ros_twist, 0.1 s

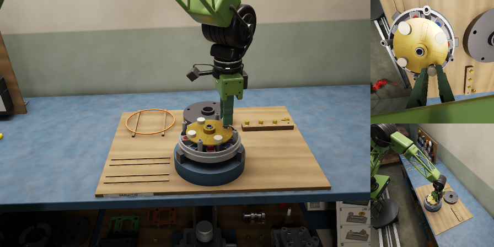R 849 -142 125, 0 0 -100, 78 62 0, 20. Base. Camera 218 -441 538, 71 48 -51, 54 -84 -4

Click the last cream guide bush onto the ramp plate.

twist: {linear: {x: -0.001, y: 0.000, z: -0.008}, angular: {x: 0.00, y: 0.00, z: 0.00}}
gripper: {position: 0.000}
cmd_vel: {linear: {x: 0.000, y: 0.000}, angular: {z: 0.00}}
